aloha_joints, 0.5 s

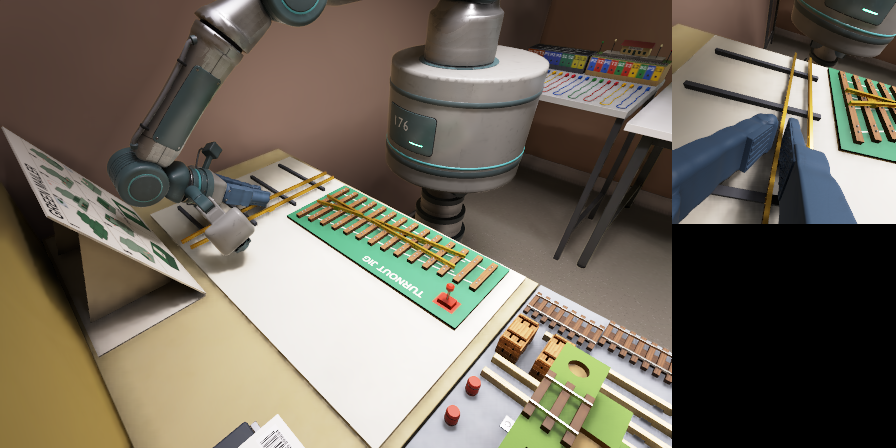R joints 2 86 50 -9 101 -7, 522 -57 711, -84 -12 -54, -13 99 -1, 9. Torso joints 172. Base. Camera 744 575 1126, -43 -67 -60, -83 56 -2
[0.039, 1.494, 0.880, -0.155, 1.759, -0.114, 0.09, 0.172, 0.000, 0.000, 0.000]

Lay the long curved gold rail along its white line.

[0.040, 1.508, 0.863, -0.156, 1.765, -0.116, 0.00, 0.172, 0.000, 0.000, 0.000]
